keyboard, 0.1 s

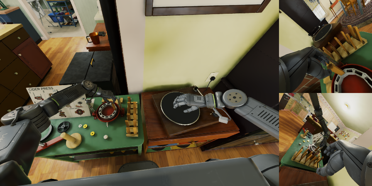R 207 447 253, -38 92 10, -89 -39 25, 49, tips 12 8 104, 17 69 105, 3 70 105, -11 70 102, -23 72 92. L -205 616 405, 10 99 2, -99 10 -12, 18, tips 12 -24 104, 20 -55 105, 5 -55 105, -9 -35 51, -18 -33 46. Base. Head -6 52. Camera 788, 0 78 62, 100 0 0

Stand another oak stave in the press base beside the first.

R> x1 L> r10 w2 q4 z6
